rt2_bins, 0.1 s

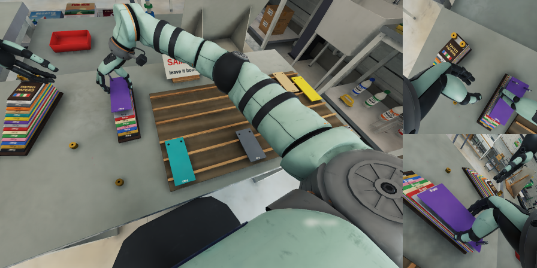R 620 28 59, -2 1 -100, 8 100 0, 54, tips 15 5 104, 18 72 106, 3 71 106. L 621 161 148, -18 -70 -69, -33 -62 72, 30, tips 13 -18 104, 20 -60 106, 5 -61 105. Base. Head -26 49. Camera 171 -33 427, 42 -29 -86, -42 -90 9

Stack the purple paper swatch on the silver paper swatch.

0 128 128 126 128 128 128 132 128 128 128 128 128 128 128 128 128 128 128 128 128 128 128 160 128 128 128 128 128 128 128 128 128 128 128 128 128 128
